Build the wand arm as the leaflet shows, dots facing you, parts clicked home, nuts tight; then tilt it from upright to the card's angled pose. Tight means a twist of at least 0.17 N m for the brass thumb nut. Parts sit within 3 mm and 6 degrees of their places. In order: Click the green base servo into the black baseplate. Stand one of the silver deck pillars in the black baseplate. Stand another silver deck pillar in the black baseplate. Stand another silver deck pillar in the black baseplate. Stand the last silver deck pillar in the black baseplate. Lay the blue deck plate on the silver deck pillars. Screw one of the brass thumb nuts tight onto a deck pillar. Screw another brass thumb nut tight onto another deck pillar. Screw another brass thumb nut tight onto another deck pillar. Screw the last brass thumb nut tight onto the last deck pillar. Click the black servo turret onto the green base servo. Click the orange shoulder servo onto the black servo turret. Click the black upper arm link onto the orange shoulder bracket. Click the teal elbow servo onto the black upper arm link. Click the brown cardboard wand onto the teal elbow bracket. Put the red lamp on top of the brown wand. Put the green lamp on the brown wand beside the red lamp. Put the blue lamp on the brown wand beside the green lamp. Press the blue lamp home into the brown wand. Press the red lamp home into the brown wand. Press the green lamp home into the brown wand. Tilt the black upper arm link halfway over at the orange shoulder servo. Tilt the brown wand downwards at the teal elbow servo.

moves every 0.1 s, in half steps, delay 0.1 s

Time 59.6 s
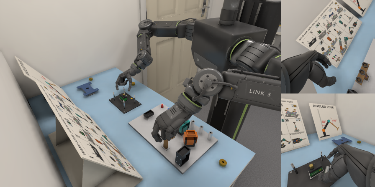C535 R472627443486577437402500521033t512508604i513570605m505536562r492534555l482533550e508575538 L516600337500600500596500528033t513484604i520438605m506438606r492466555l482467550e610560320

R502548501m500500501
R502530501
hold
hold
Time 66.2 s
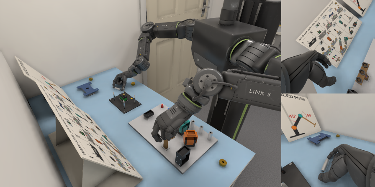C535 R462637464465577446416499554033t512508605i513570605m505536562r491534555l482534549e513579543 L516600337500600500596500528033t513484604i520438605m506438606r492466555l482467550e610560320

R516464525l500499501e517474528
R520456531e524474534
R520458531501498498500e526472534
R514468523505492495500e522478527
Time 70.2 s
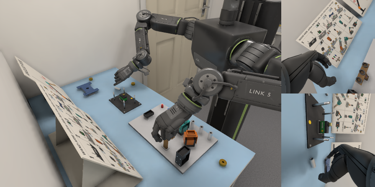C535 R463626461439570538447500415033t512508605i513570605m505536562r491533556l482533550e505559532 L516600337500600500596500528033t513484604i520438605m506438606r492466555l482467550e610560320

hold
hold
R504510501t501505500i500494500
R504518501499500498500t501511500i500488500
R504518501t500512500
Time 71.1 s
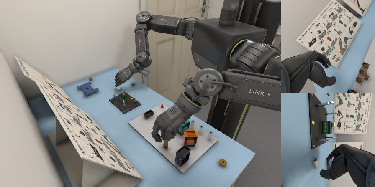C535 R464629461441571537447500415019t513517605i513560605m505536562r491533555l482533550e505561532 L516600337500600500596500528033t513484604i520438605m506438606r492466555l482467550e610560320

R502542501t500502500i500499500m499500500
R501550502t500502500i500499500m499500500
R501544502t500506499i500495499m500500499r500501499l501500499
R502528501t500501500i500501500m501500500r500500501l501500500
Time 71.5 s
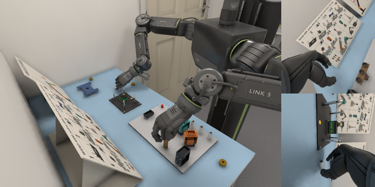C535 R464635461441571537447500415016t513519604i513559605m505536562r491533555l482533550e504565530 L516600337500600500596500528033t513484604i520438605m506438606r492466555l482467550e610560320

Rt500505499i500496500r500501500
Rt500498501i500502501m500500501r500500501l500500501
hold
R501500502t500497501
Rt500497500i499502500
Rt500506500i499496500
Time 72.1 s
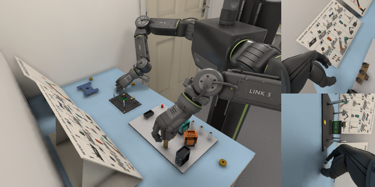C535 R464638461441571537447500415014t512521605i513558605m505536562r492534556l482533550e503567530 L516600337500600500596500528033t513484604i520438605m506438606r492466555l482467550e610560320

Ri500496500
hold
Rt501506500i501495500
Rt501505500
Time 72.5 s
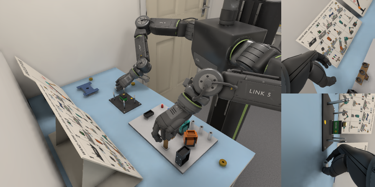C535 R464638461441571537447500415007t512526605i513555605m505536562r492534556l482533550e503567530 L516600337500600500596500528033t513484604i520438605m506438606r492466555l482467550e610560320

Rt501506500i501494500
Rt501506500i501494500
Rt500502499i500496499
Rt501506498i501493498r500500499l500500499
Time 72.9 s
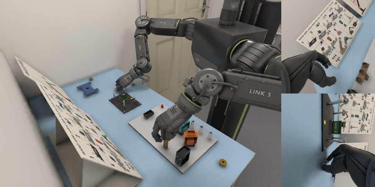C535 R464638461441571537447500415002t512530605i513553606m505536562r492534556l482533550e503567530 L516600337500600500596500528033t513484604i520438605m506438606r492466555l482467550e610560320

Rt501510496i502489496m500500498r500500497l500500498
R501496502t501512496i502488496m500500497l501500498e498490493
R501492502i502487496l501500498e499486498
R501482502m500500497r500500498l501501498e501486498
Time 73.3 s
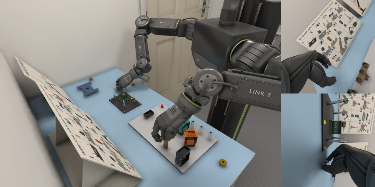C535 R464638461441571537447500415000t512531605i513552606m505537560r492534553l482533548e503567530 L516600337500600500596500528033t513484604i520438605m506438606r492466555l482467550e610560320

R502470501t501508497i501491497r500500498
R500458500t501505498i501494498m500500497r500500498l500500498
R500448500t501506498r500501498l500500498
R499446502497500495500
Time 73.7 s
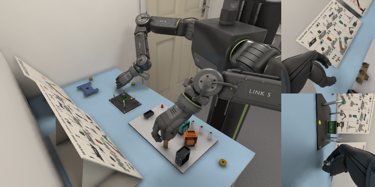C535 R464633461441571537447500415002t512530605i513551605m505537557r492534551l482534546e504564530 L516600337500600500596500528033t513484604i520438605m506438606r492466555l482467550e610560320

R499452502494500486500
R498458499486500475500
R497462495480500467500
R494462490475500462500e517468521
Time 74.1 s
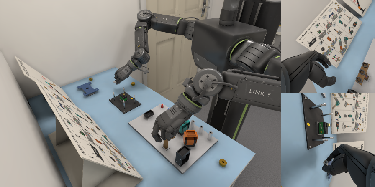C535 R464626461447578534447501415002t513530605i513552605m505537556r492535550l482534545e506559534 L516600337500600500596500528033t513484604i520438605m506438606r492466555l482467550e610560320

R493462488474500459500e515466514
R492462483474500459500r500500501l500500501
R493466481474502459500
R491468479472502459500
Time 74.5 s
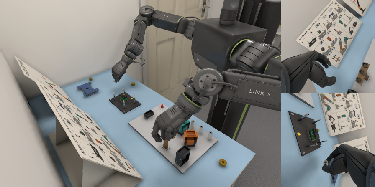C535 R463621458466591523447501415002t513530605i513552605m505537556r492535550l482534545e509554537 L516600337500600500596500528033t513484604i520438605m506438606r492466555l482467550e610560320

R492472477472500459500
R491472474472500459500
R491474473474500459500m500500501
R489476472474502459500
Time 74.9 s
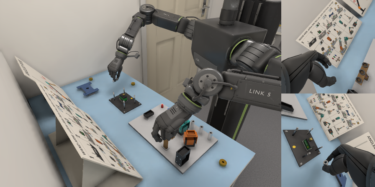C535 R462616454488599508447501415002t513530605i513552605m505537556r492535551l482534546e509552536 L516600337500600500596500528033t513484604i520438605m506438606r492466555l482467550e610560320

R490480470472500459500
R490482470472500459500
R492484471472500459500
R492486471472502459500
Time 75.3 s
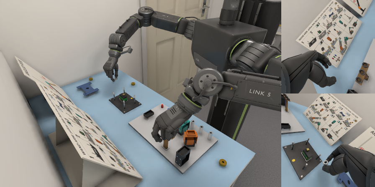C535 R461613449511599494447501415002t513530605i513552605m505537557r492535551l482534546e507554534 L516600337500600500596500528033t513484604i520438605m506438606r492466555l482467550e610560320

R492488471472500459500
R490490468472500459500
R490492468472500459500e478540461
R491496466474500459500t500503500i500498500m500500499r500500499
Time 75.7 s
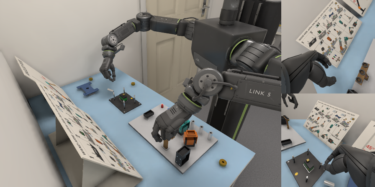C535 R460611443534592480447501415000t513535603i514547604m505537557r492535551l482534546e504561530 L516600337500600500596500528033t513484604i520438605m506438606r492466555l482467550e610560320

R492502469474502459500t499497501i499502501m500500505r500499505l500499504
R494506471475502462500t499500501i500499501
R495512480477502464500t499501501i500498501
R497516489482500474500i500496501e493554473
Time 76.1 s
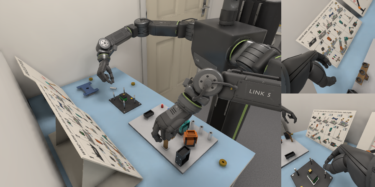C535 R459611437553578467447501415000t512535604i513547605m505536561r492533555l482533549e501568524 L516600337500600500596500528033t513484604i520438605m506438606r492466555l482467550e610560320

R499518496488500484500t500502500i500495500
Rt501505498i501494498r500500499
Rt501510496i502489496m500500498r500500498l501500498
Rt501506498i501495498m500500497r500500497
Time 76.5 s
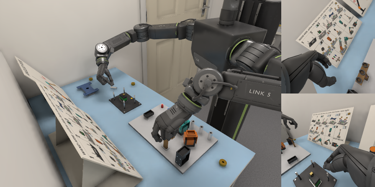C535 R459613436560570462447500415000t512535605i514543605m505537562r492534555l482533550e500574520 L516600337500600500596500528033t513484604i520438605m506438606r492466555l482467550e610560320

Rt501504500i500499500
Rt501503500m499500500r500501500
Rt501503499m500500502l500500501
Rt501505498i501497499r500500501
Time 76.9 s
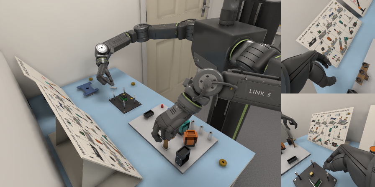C535 R459614436560570462447500415000t512534605i514544606m505537560r492534554l482533548e500575520 L516600337500600500596500528033t513484604i520438605m506438606r492466555l482467550e610560320

Rm500500501
Rt501506498i501495498
Rt501506498i501494498m500500498r500500499l500501499
R501496502501500502500t501505498i501495498
R503490503507498510500t501499499i500501500m500500499
R504484507513494520500t500489500i498510500m500500502r500500501l500500501
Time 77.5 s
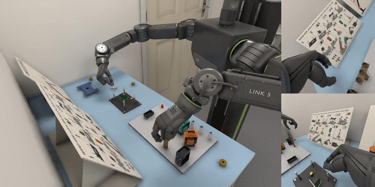C535 R459613436560571463447500415000t512535604i515544606m505537560r492534553l482534548e500575521 L516600337500600500596500528033t513484604i520438605m506438606r492466555l482467550e610560320

R504480516518492532500t500484500i498515500m500500503r500500502l500499502
R503480526521492537500
R503486534524492542500t500492500
R504492537524490542500
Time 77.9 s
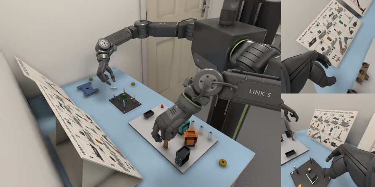C535 R459611439548583472450500414014t512521604i513558606m505537562r492534555l482533550e501570523 L516600337500600500596500528033t513484604i520438605m506438606r492466555l482467550e610560320

R506498539523490544500
R506500539523490544500
R504504538523490544500e518464532
R504506538523490544500
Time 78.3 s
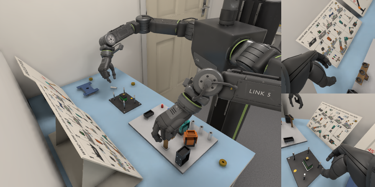C535 R459611445527595486454500411016t512519604i513559606m505537563r492534555l482533550e503564529 L516600337500600500596500528033t513484604i520438605m506438606r492466555l482467550e610560320

R504508537521490543500t500501500
R506510537521490543500
R507512535519490545500
R507514535519490545500
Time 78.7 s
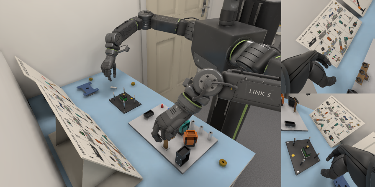C535 R458613452503600499459500409016t512520604i513559606m505537563r492534555l482533550e506559534 L516600337500600500596500528033t513484604i520438605m506438606r492466555l482467550e610560320

R507516535519490545500
R507518535519490545500
R505520535519490545500
R505522533518490547500
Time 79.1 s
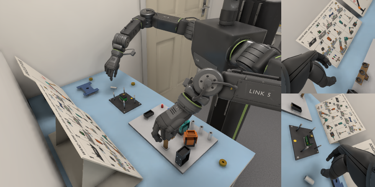C535 R458616458478597509464500407015t512520604i513559606m505537563r492534555l482533550e510558539 L516600337500600500596500528033t513484604i520438605m506438606r492466555l482467550e610560320

R506524531516490546500
R506528529516492546500
R507532527514490547500
R506532522514492546500
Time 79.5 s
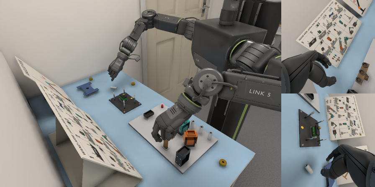C535 R458620463453587516469500405015t512520604i513559606m505537563r492534555l482533550e513560544 L516600337500600500596500528033t513484604i520438605m506438606r492466555l482467550e610560320

R506530516511492543500
R504524509509494536500
R503522503506494524500
R501518502
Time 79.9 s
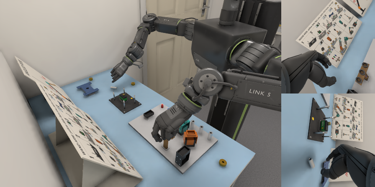C535 R458624465434573518473500404015t512520604i513559606m505537563r492534555l482533550e515567547 L516600337500600500596500528033t513484604i520438605m506438606r492466555l482467550e610560320

R502512501
hold
hold
hold
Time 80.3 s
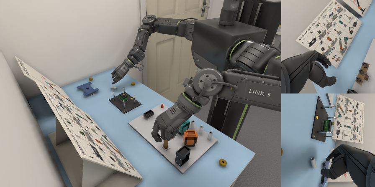C535 R458626465432571518474500403015t512520604i513559606m505537563r492534555l482533550e515569547 L516600337500600500596500528033t513484604i520438605m506438606r492466555l482467550e610560320

R502510501500506500500e492496492
R500522500501510498500e488506484
R500540500500510500500e486518482
R502552501
R504554501
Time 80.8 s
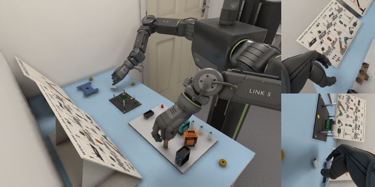C535 R458629465433571521471500404015t512520604i513559606m505537563r492534555l482533550e513570545 L516600337500600500596500528033t513484604i520438605m506438606r492466555l482467550e610560320

R504546501
R502528501500500500500
R502514501
hold
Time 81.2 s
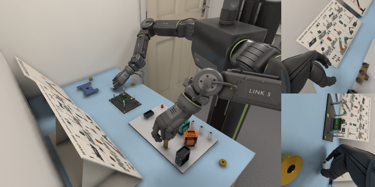C535 R458637465433571522470500405015t512520604i513559606m505537563r492534555l482533550e512574544 L516600337500600500596500528033t513484604i520438605m506438606r492466555l482467550e610560320

hold
hold
Rt500505500i500495500
hold
Ri500493500
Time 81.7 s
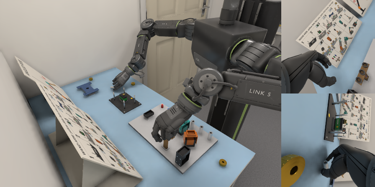C535 R458638465433571522469500405013t512522604i512558606m505537563r492534555l482533550e512574544 L516600337500600500596500528033t513484604i520438605m506438606r492466555l482467550e610560320

Rt501504500i501493500
Rt500504500i501493500
Rt500504500i501492499
Rt500504500i501491499
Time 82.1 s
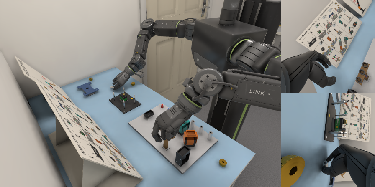C535 R458638465433571522470500405005t513527604i513552606m505537563r492534555l482533550e512574544 L516600337500600500596500528033t513484604i520438605m506438606r492466555l482467550e610560320

Rt500501500
Rt500505498i501492497m500500499
Rt501510496i502488495m500500497r500500498l501500498
R501498502t501512496i502488495
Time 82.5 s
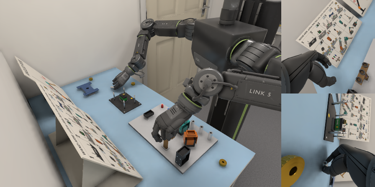C535 R458638465433571522470500405003t512527605i513549606m505537562r492534555l482533550e512574544 L516600337500600500596500528033t513484604i520438605m506438606r492466555l482467550e610560320

R501492502i502488496m500500497r500500497
R499482502m500500497l501500498
R500468500t501507498i501491497r500500498
R500468500t501504499i501494498m500500497r500500498l500500498
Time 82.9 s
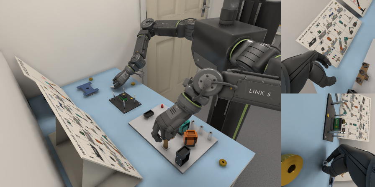C535 R458636465433571522469500405002t512528604i513549606m505537558r492534552l483533547e512574544 L516600337500600500596500528033t513484604i520438605m506438606r492466555l482467550e610560320

R502476501t501505499
Rr499501499l500501499
Rl500501500
hold
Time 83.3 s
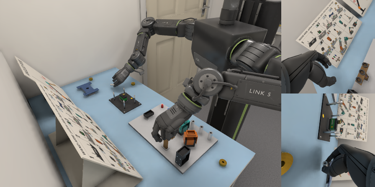C535 R458633465433571522469500405003t513527605i513549606m505537556r492534551l482533546e513572545 L516600337500600500596500528033t513484604i520438605m506438606r492466555l482467550e610560320

hold
R502480501
R502462501501502498500
R500452500496506491500
R499456498493510481500
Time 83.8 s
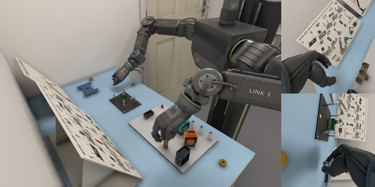C535 R458630465433571522469500405003t513527605i513549606m505537556r491534551l482534546e513571545 L516600337500600500596500528033t513484604i520438605m506438606r492466555l482467550e610560320

R498462493490514470500e493460488
R497462489487518463500
R496462484486522461500
R497464481482522460500t501508498m500500501
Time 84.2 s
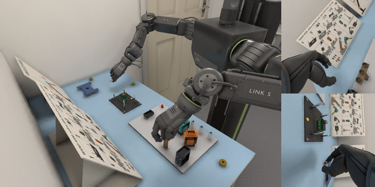C535 R458624464447582523461501408003t513527605i513549606m505537556r491534551l482534546e512565544 L516600337500600500596500528033t513484604i520438605m506438606r492466555l482467550e610560320

R498466479482522460500t501507498i501495499
R498468477480522459500
R497470474478522461500
R497472472478522461500t501505499
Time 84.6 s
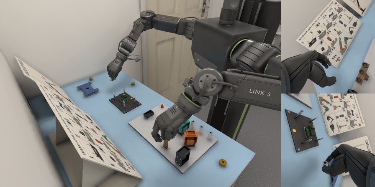C535 R458619460470594519450502413003t513528604i513550606m505537557r491534551l482534546e510561541 L516600337500600500596500528033t513484604i520438605m506438606r492466555l482467550e610560320

R497476472475522462500
R497478472475522462500
R498480470473522463500
R498482470472522465500
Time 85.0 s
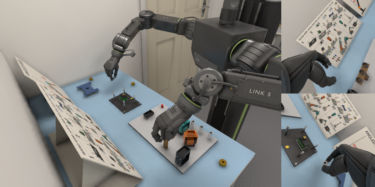C535 R458615455493599508440502420003t513528605i513549606m505537557r491534551l482534546e508559537 L516600337500600500596500528033t513484604i520438605m506438606r492466555l482467550e610560320

R498484470472522467500
R498484470470522467500
R500486471469522469500
R500488471467522468500e494508490
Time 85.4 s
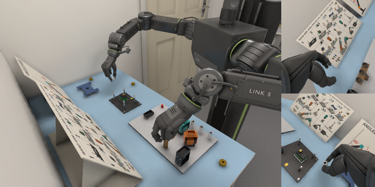C535 R458613450513599492431503427003t513528605i513549606m505537557r491534551l482534546e506561535 L516600337500600500596500528033t513484604i520438605m506438606r492466555l482467550e610560320

R500490471467522470500e496510493
R500492471467522470500e494520492
R500492469466522472500e495524495
R500496469464522473500
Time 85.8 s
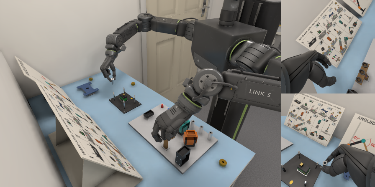C535 R458611444527592472423503436003t513528605i513549606m505537557r491534551l482534546e506563534 L516600337500600500596500528033t513484604i520438605m506438606r492466555l482467550e610560320

R500502469464522473500
R502504471463522475500
R502510478465520478500t501507498i501493498
R502514486470518481500t500506498i500494498
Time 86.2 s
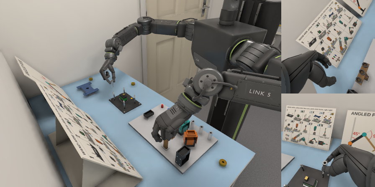C535 R459611438535580451417503445003t513528605i514549606m505537557r491534551l482534546e505567534 L516600337500600500596500528033t513484604i520438605m506438606r492466555l482467550e610560320

R502518494479512488500
R502520499
R502522501i501494498
R502518501
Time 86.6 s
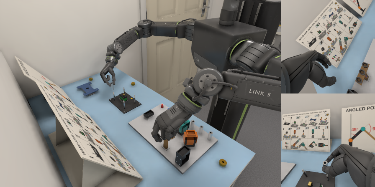C535 R459614436537571440413503450003t513528604i513549606m505537557r491534551l482534546e506572535 L516600337500600500596500528033t513484604i520438605m506438606r492466555l482467550e610560320

hold
hold
R501502502
hold
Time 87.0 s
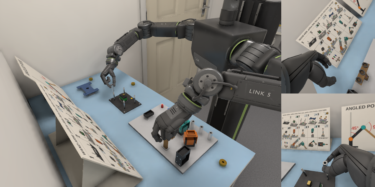C535 R459616436537571440413503450003t513528604i513549606m505537557r491534551l482534546e506574535 L516600337500600500596500528033t513484604i520438605m506438606r492466555l482467550e610560320

hold
R502498501
R504498501499502504500
R506500502499502510500
R505504504499500512500
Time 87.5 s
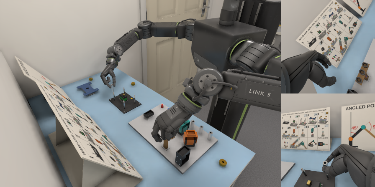C535 R459616436537571440413503450003t513528604i513549606m505537557r491534551l482534546e506574535 L516600337500600500596500528033t513484604i520438605m506438606r492466555l482467550e610560320

R506510502
R504514501
R502518501
R502526501
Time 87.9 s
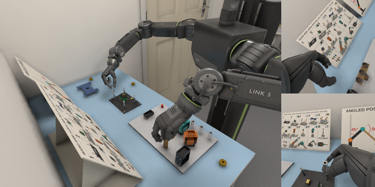C535 R459617436533572439413498450003t513528604i513549606m505537557r491534551l482534546e507574536 L516600337500600500596500528033t513484604i520438605m506438606r492466555l482467550e610560320

R502538501
R502552501e498522491
R501560502e500526492
R501556502
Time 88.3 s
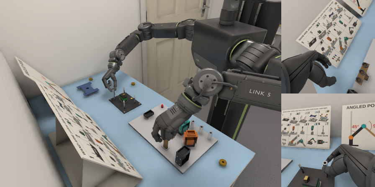C535 R459623436533572439413498450003t513528604i513549606m505537557r491534551l482534546e507577535 L516600337500600500596500528033t513484604i520438605m506438606r492466555l482467550e610560320

R502544501
R502528501
hold
hold
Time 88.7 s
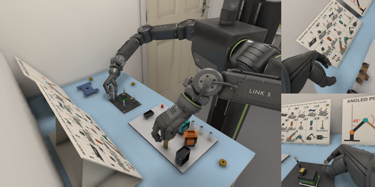C535 R459631436533572439413498450003t513528604i513549606m505537557r491534551l482534546e507581534 L516600337500600500596500528033t513484604i520438605m506438606r492466555l482467550e610560320

Rt501507498
Ri501493498
Rt501509498i501492498m500500499r500501499l500500499
Rt500507498i501493498
Rt500502499i500498499r500500499
Rt500499500i500501500m500500501r500499501l500500501
Rt500499500i500502500
Rt500498500i500502500
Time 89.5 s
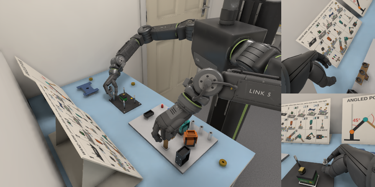C535 R459632436533572439413498450004t514527604i513550606m505537557r491534550l482534545e507581533 L516600337500600500596500528033t513484604i520438605m506438606r492466555l482467550e610560320

Rt500497500i500503500
Rt500494500i499507500
Rt499493500i499509499m500500502r500500502l501499502
Rt499495500
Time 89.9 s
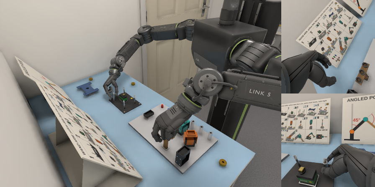C535 R459632436533572439413498450011t513523604i513555606m505537557r491534551l482534546e507581533 L516600337500600500596500528033t513484604i520438605m506438606r492466555l482467550e610560320

Ri500503499l501499502
Ri500501500m500500502r500500502
Rl500500501
Rm500500502r500500502l500500501
Rl500500501
Ri500499500m500500502l500500501
R501494504
R497490510
